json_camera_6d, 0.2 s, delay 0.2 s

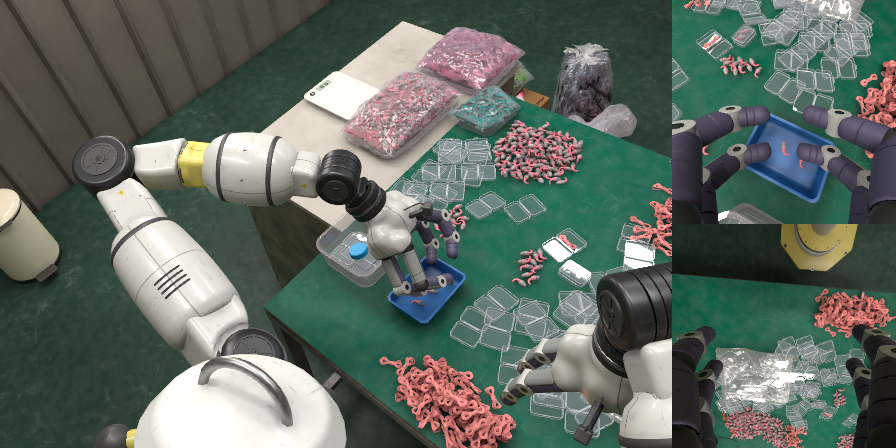R 386 299 883, 14 63 77, -79 -40 47, 202, tips 29 -117 235, 29 116 235, -29 116 235, -29 -116 235. L 239 105 1301, 69 59 42, -30 76 -57, 43, tips 29 37 215, 29 -31 211, -29 -31 211, -29 32 211. Camera 1197, -14 -63 -77
{"right": {"position": [0.386, 0.299, 0.883], "rotation": [-0.599, 0.670, -0.438, -0.788, -0.396, 0.471], "gripper": 0.202, "thumb": [0.029, -0.117, 0.235], "index": [0.029, 0.116, 0.235], "middle": [-0.029, 0.116, 0.235], "ring": [-0.029, -0.116, 0.235]}, "left": {"position": [0.239, 0.105, 1.301], "rotation": [0.653, -0.268, -0.708, -0.305, 0.763, -0.570], "gripper": 0.043, "thumb": [0.029, 0.037, 0.215], "index": [0.029, -0.031, 0.211], "middle": [-0.029, -0.031, 0.211], "ring": [-0.029, 0.032, 0.211]}}

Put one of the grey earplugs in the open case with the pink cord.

{"right": {"position": [0.386, 0.299, 0.883], "rotation": [-0.599, 0.670, -0.438, -0.788, -0.397, 0.471], "gripper": 0.202, "thumb": [0.029, -0.117, 0.235], "index": [0.029, 0.116, 0.235], "middle": [-0.029, 0.116, 0.235], "ring": [-0.029, -0.116, 0.235]}, "left": {"position": [0.242, 0.109, 1.306], "rotation": [0.657, -0.271, -0.703, -0.296, 0.766, -0.571], "gripper": 0.030, "thumb": [0.029, 0.033, 0.212], "index": [0.029, -0.021, 0.208], "middle": [-0.029, -0.021, 0.208], "ring": [-0.029, 0.021, 0.208]}}
